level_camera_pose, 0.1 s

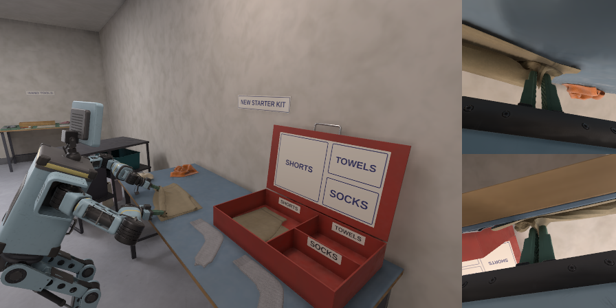R -415 711 1263, 75 31 59, -62 0 79, 3. L -549 708 1624, 68 54 50, -59 1 80, 10. Base. Camera 1561, 0 26 97, 100 -1 0
R396678566575531559438500579003 L363677656568554550441501580010 B500500500

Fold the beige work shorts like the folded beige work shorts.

R397678565575532558439500579000 L363677656568554550440501580005
